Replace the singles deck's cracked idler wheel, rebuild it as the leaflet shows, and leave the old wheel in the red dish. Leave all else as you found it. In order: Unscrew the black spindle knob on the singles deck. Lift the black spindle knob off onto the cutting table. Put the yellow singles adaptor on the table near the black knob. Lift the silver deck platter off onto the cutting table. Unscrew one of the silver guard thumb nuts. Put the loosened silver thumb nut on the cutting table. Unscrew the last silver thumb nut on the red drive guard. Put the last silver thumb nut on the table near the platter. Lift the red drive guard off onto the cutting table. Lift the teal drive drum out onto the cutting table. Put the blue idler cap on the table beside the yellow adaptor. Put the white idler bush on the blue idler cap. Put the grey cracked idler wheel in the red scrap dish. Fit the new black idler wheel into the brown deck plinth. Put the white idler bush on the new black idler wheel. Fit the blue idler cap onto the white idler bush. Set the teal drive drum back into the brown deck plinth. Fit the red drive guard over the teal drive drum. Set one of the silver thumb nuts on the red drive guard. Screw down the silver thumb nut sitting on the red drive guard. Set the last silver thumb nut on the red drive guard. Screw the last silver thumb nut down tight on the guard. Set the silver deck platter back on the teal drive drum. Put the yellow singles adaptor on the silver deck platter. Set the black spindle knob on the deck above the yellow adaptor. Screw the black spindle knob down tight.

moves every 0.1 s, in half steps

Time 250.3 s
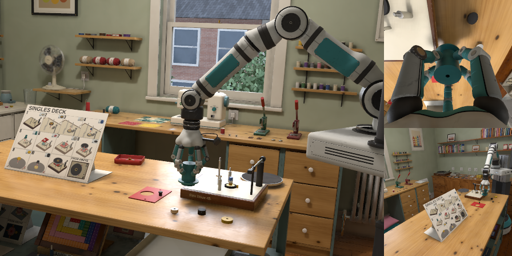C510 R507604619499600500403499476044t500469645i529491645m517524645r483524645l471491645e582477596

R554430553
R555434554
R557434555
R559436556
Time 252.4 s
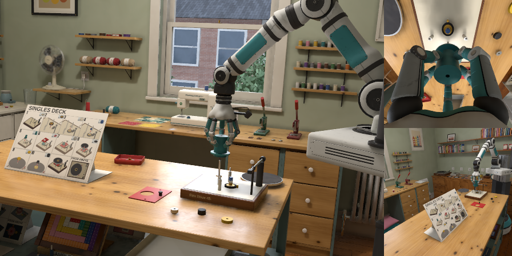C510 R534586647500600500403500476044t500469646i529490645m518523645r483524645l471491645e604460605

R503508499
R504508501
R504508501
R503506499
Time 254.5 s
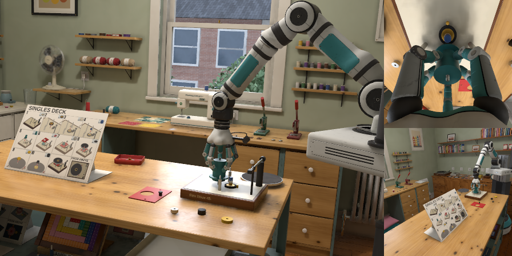C510 R535609647500600500403500476044t500469646i529490645m517524645r482524645l471490645e593471611

R503518499
R503516499
R503510499
R503504499
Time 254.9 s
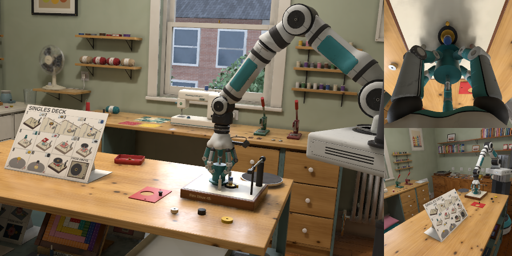C510 R535614647500600500403500476044t500469646i529490645m517524645r482524645l471490645e592474612

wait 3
Rt500507497i490503496m494491496r505493497l510503496
Rt500499500i499500500m500499500r500499500l501500500
Ri501500500m500501500r500501500l499500500
Rm500501500r500501500
Rt500500499m500501500r500501500
Rt500499500i501500500l499500500
Rt500495500i504498500m503504500r497504500l495498500
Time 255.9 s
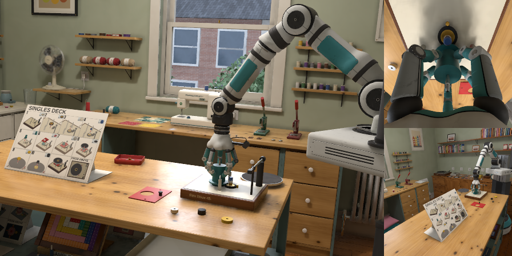C510 R535614647500600500403500476049t500467645i531490646m518526646r481526646l469490646e592474612

Rt500492501i509497500m506508500r495507500l491497500
Ri507498500m505507500l493498500
Ri505499501
Rr498503500
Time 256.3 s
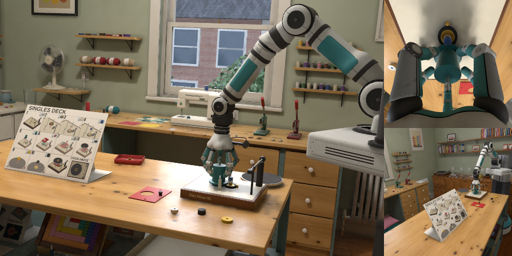C510 R535614647500600500403500476065t500459646i539488646m523533646r477532646l462488646e592474612

hold
R503492499
R503478499
R503460499l499500501
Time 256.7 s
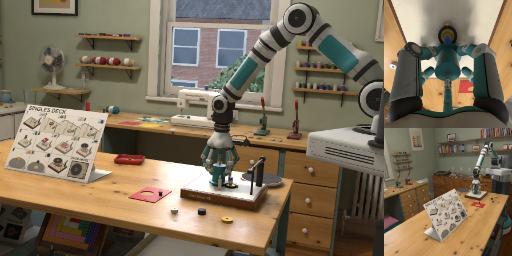C510 R535611647500600500403500476067t500459646i539487647m524533646r475534646l461487646e592473612

R503442499
R503446499
R502470501
hold
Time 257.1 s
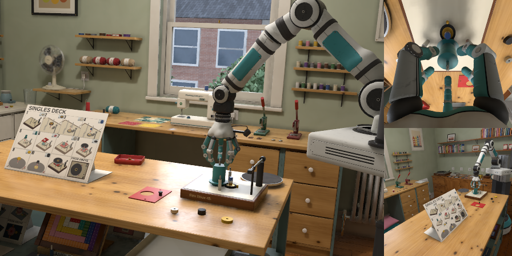C510 R535603647500600501403500476067t500459646i539487647m524533646r475534646l460487647e596468609

hold
hold
hold
R503472499t500501501i498500500m500499501r500500501l502501500
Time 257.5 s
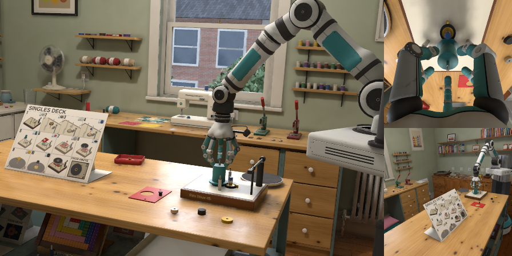C510 R535603647500600500403500476067t500459646i539487647m524533646r475534646l460487647e596468609

R503448499t500505501i495501500m498496501r503497501l506502500
R495438497500508500500t500508500i492503500m496494500r505494500l509503500
R480444494500522500500t500511500i490503500m494491500r506491500l511503500
R448464487500552500500t500511500i489504500m493491500r507490500l511503500
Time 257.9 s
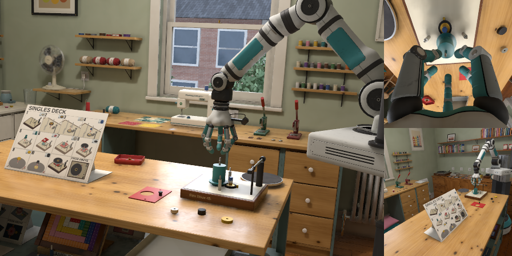C510 R532592646500600501401500483053t500466647i533489647m521528647r479529647l468490647e600463606

R424488481498578499500t500511500i488504500m493490500r507490500l511503500
R411508474498590499500t500506500i490503500m493491500r507490500l506502500
R410516476499592502500t500507499i494502499m496495499r504495499l506502499
R413522476501592503500t500502499i498501499m499498499r501499499l502501499
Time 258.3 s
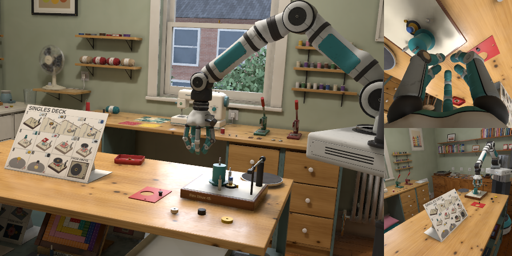C510 R512593641501600500414501551028t500478647i521493647m513518647r487518647l478493647e590472605

R413526476502592501500t500507497i493502496m496494496r504495496l509503496
R410532476502594501500t500502500i499500500m499499500r501498500l502501500
R407538477501596503500t500505498i493502497m495494497r504494497l507502497
R412548477501592503500t500509495i487504493m492489493r508489493l512504493
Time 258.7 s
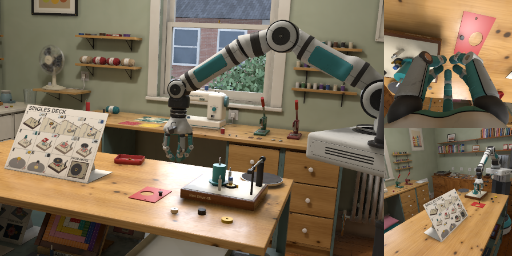C510 R492601635501600500467500595018t500483645i516495644m510514645r490514644l484495645e578487604

R421556478499584502500t500498501i502499501m501502501r499502501l498499501
R442560483499564502500t500498502i502499502m501502502r499502502l498499502
R471556490501534503500t500494504i508498505m505507505r496506505l492498505
R492542497501512503500
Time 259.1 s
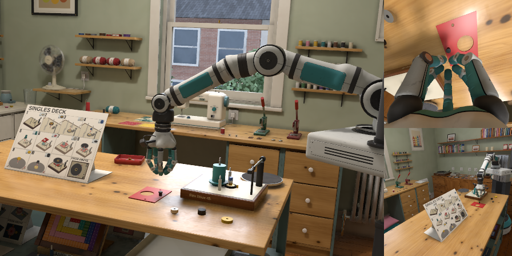C510 R481612632501600500505500600019t500482646i516494645m510514645r490514645l484495645e569506603

R502518501
Rt500499500
hold
hold
R503498499
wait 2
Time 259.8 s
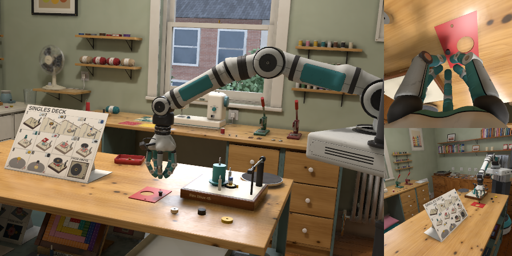C510 R481615632500600500506500600024t500480647i519494647m512516647r489516647l481494647e568508604

R504516501
R504534501500502500500
R504552501
R503558499
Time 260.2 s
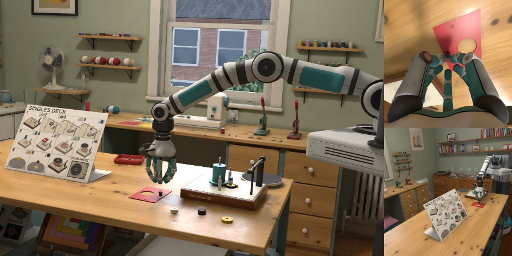C510 R481622633501600500507500600024t500480647i519494647m512516647r489516647l481494647e567513604

R503552499
R503538499
R503524499
R504516501
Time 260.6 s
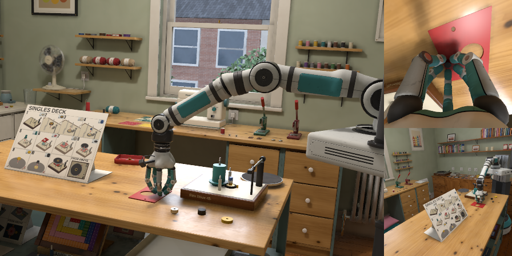C510 R481631633501600500506500600024t500480647i519494647m512516647r489516647l481494647e566520604

hold
R503500499
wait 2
Rt500502500i498501500m499498500r501499500l502500500
Rt500505500i495502500m497495500r503496500l505501500
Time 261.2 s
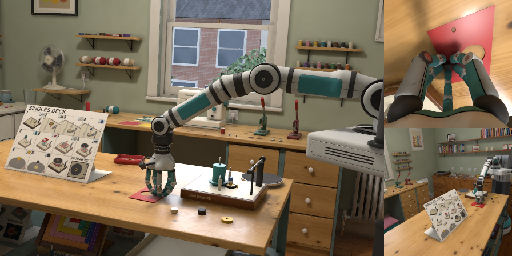C510 R481633633501600500506500600024t500480647i519494647m512516647r489516647l481494647e566521604

Rt500505500
Rt500505500i494502500m496495500r503496500l506502500
Rt500505500i494502500m496495500r503495500l506502500
Rt500500499i494502500m496495500r503495500l506502500
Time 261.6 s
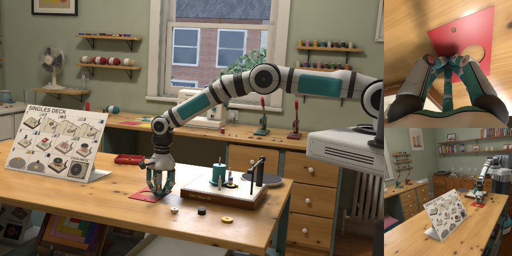C510 R481632633500600500506500600013t500485647i514496648m508511648r492512647l486495648e566521604

Rt500502499i496501498m498497498r502497498l504501498
Rt500507496i491503494m495492494r505493494l509503494
Rt500511494i486504490m492488490r508489491l514505490
Rt500511494i484505490m491487490r509488491l516505490
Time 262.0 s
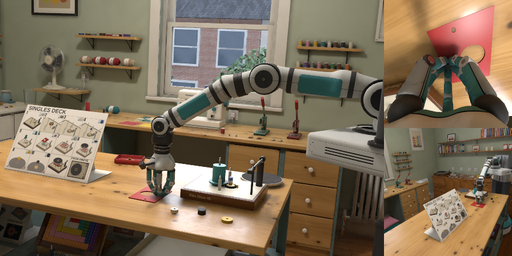C510 R481633633500600500506500600011t500486647i512496647m508510647r492511647l487496647e566521605

Ri485504491
hold
hold
R503478499
R503458499
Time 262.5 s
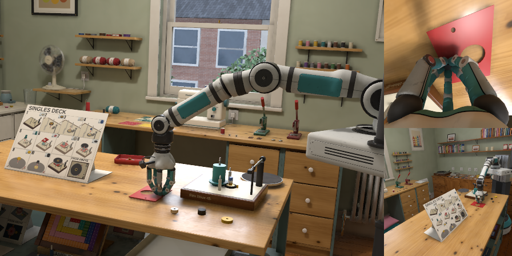C510 R481632633501600500506500600010t500487646i512496647m507510647r493510646l488496647e566520604

R502430501
R507414500
R518398502
R534398503
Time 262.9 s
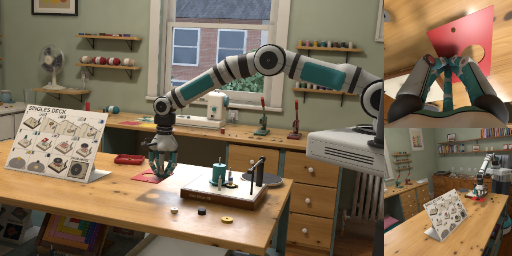C510 R482615633500600500506500600010t500487646i512496647m507510647r493510646l488496647e569506604

R555404508
R573416510
R585428509500500500500
R593440509
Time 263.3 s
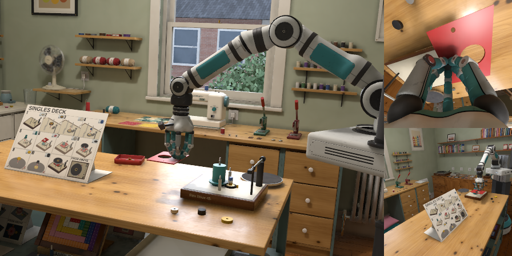C510 R498596635500600500507500600010t500487646i512496647m507510647r493510646l488496647e580484603

R600452512
R604460514
R606468513
R606474513
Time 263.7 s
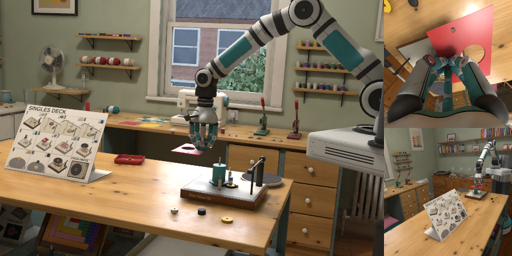C510 R520588638500600500507500600010t500487646i512496647m507510647r493510646l488496647e594467603

R609482513
R608492514
R602506513
R592520511
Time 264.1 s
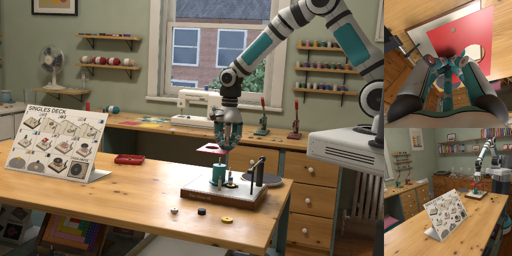C510 R542588641500600500506500600010t500487646i512496647m507510647r493510646l488496647e606457602

R562540508
R531554504
R510554499m491488491r507488491l515503491
R506544499
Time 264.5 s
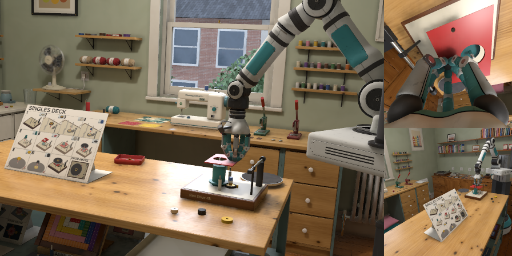C510 R548598642500600500506500600010t500487646i512496647m507510647r493510646l488496647e605459605

R503522499
R504504501
R503496499
hold
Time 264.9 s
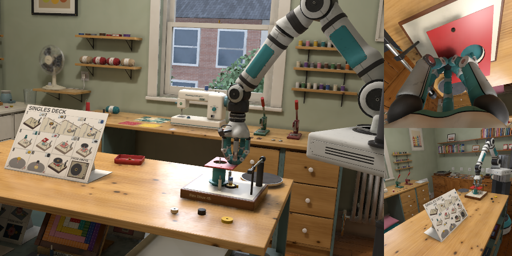C510 R548601642500600500507500600009t500487646i512496647m507510647r493510646l488496647e604461606

hold
hold
R502498501
hold
R503498499
R503498499
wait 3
R503498499
R503502499502502501500
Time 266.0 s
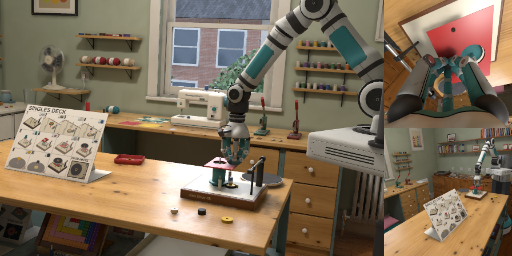C510 R548602642500600500507500600009t500487646i512496647m507510647r493510646l488496647e604461606

R503506499
R503508499
R503508499
R503508499
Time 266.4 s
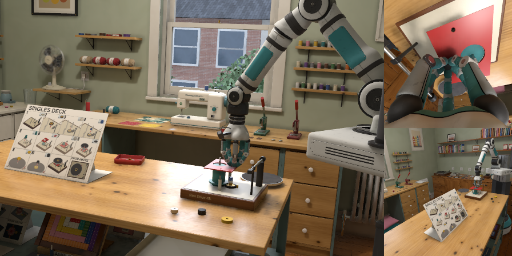C510 R548604642500600501507499600009t500487646i512496647m507510647r493510646l488496647e603462607

R503508499
R503508499
R503508499
R503508499
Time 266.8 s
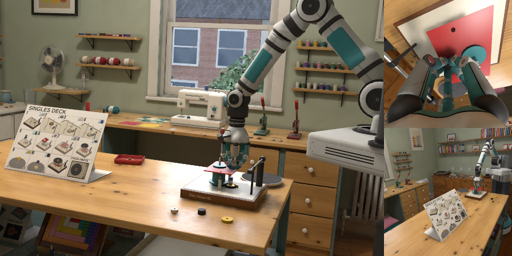C510 R548606642500600501507499600009t500487646i512496647m507510647r493510646l488496647e601463608

R503508499
R503508499
R503508499
R503508499
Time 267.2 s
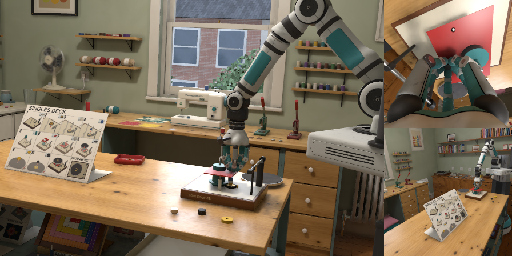C510 R548608642500600501507499600009t500487646i512496647m507510647r493510646l488496647e600464608

R502508501
R502508501
R503508499
R503508499i485504491r508489493l515502492
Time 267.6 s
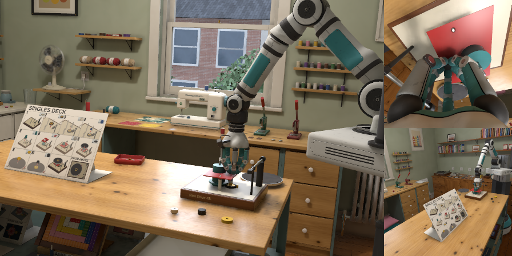C510 R548611642500600501507499600009t500487646i512496647m507510647r493510646l488496647e599466609

R503508499
R503506499
hold
hold
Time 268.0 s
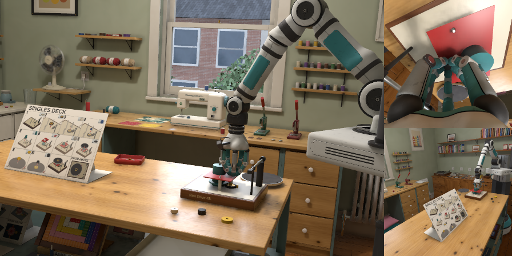C510 R548612642500600501507499600009t500487646i512496646m507510646r493510646l488496647e598467610

Rt500505498i492502496m495494496r504494496l508501496
R506498499t500501500i499500500m500499500r500499500l501500500
Rt500499500i501500500m500501500r500501500l499500500
R506498499m500501500r500501500
R506498499t500499499i501500499m500501499r500501499l499500499
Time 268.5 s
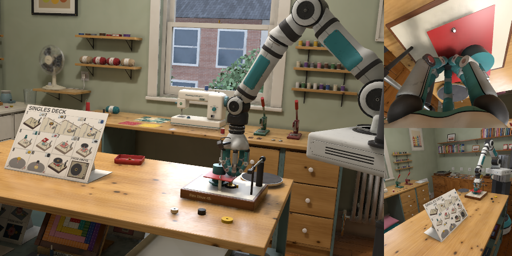C510 R548612642500600501507499600013t500485647i513496647m508511647r492512647l486495647e598466610

R506496499t500499499i501499499m500501499r499501499
R506494499t500495499i504498499m503504499r496504499l495498499
R506492499t500494500i507497499m504506499r496505500l494498500
R506490499t500496500i506497499m504506499
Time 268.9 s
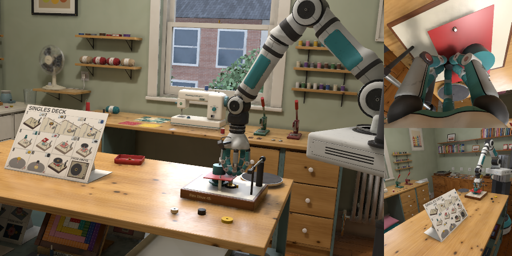C510 R548612641500600501507499600019t500482646i517495647m510514646r490514646l484495646e599466609

R503488499t500498501i504498500m503504500
Ri501500501m501501501
Ri499500501
hold
Rm499499500
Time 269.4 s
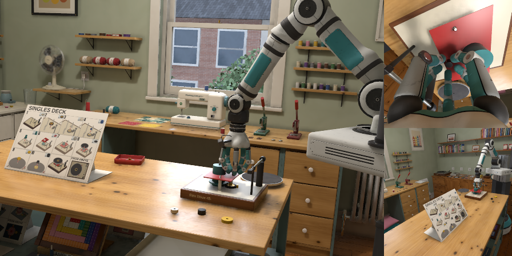C510 R549610641500600501507499600027t500479647i521493647m513518647r488517647l480493647e599465609

R503494499t500498500i501500500m500501500r499501500l498500500
R503472499t500495500i505499500m503504500r497504500l495499500
R503450499500498500500t500495500
R502434504500492500500
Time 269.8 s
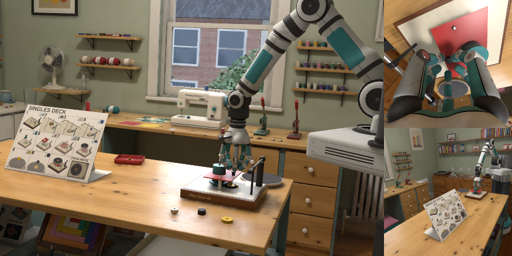C510 R549605641500600501507499600034t500475647i523492647m514520647r486520646l477493647e602462607

R502430511500482500500l498499500
R497446529500452500500r499501500
R496470545498424499500
R492488555498408499500
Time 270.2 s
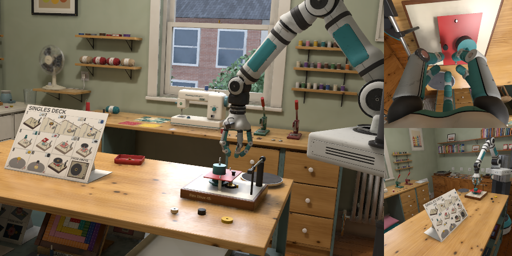C510 R548594647500600500473500596037t500474647i525492647m516522647r485521646l475492647e607459606

R493496558500404500500
R494500556500402500500
R495502554500402500500
R494504556500402500500
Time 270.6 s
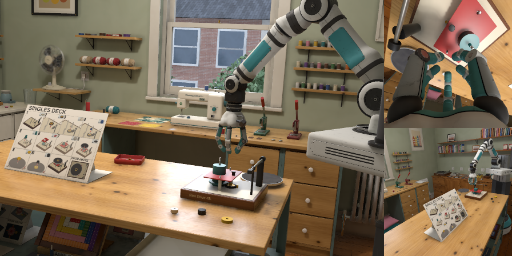C510 R546594659500600499416500555037t500474647i525492647m516522647r484521646l475492647e605463613

R494506556502402501500
R494508556502402501500
R494510556502402501500
R494512556500402500500
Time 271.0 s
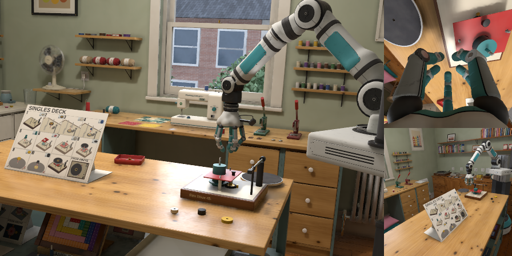C510 R544596672500600500401500485037t500474647i525492647m516522647r484521646l475492647e603469619

R494514556500402500500
R494514556502402501500
R495516554502404501500
R494518556500404500500
